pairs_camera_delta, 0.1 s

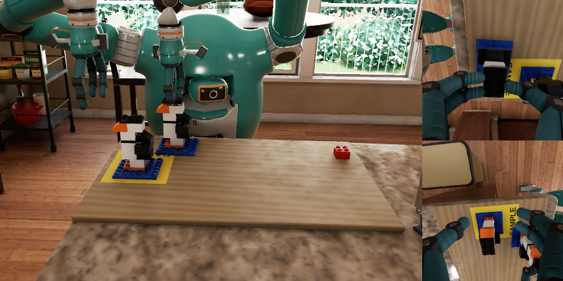R -259 -95 925, -1 93 37, 8 -37 93, 70, tips 0 -44 145, 12 43 145, -12 43 145. L -91 -97 1037, 1 92 38, -9 38 -92, 25, tips 0 24 130, 12 -18 131, -12 -18 131. Base. Camera 438, 1 -93 -38

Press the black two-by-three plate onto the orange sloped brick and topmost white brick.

R: position x=+0 y=+0 z=+0 thumb thumb_x=+0 thumb_y=+0 thumb_z=+0 index index_x=+0 index_y=-1 index_z=-1 middle middle_x=+0 middle_y=+0 middle_z=+0 | L: position x=+1 y=+3 z=+1 grip=-15 thumb thumb_x=+0 thumb_y=-5 thumb_z=-3 index index_x=+0 index_y=+5 index_z=-2 middle middle_x=+0 middle_y=+5 middle_z=-2 | base forward=+0 left=+0 turn_left=+0.0
